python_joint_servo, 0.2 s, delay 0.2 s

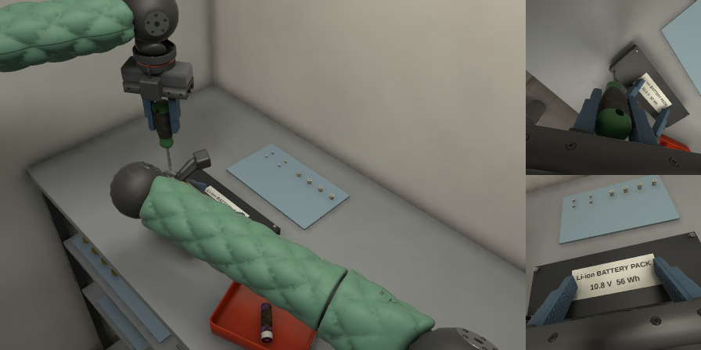R joints 48 24 -72 97 3 -100 96, 825 -84 56, 61 -45 -65, -59 -80 0, 100. L joints 74 23 -79 82 74 -92 56, 875 25 192, 0 0 -100, -2 -100 0, 32. Torso joints 842. Base. Camera 208 -237 698, 74 8 -67, 14 -99 4
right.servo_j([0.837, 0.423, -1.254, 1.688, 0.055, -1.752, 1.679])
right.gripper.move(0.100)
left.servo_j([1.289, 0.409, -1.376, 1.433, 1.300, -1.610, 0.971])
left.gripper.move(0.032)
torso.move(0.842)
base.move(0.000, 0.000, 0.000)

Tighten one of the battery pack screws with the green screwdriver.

right.servo_j([0.834, 0.423, -1.252, 1.680, 0.060, -1.742, 1.681])
left.servo_j([1.327, 0.411, -1.442, 1.427, 1.339, -1.560, 0.149])
left.gripper.move(0.000)
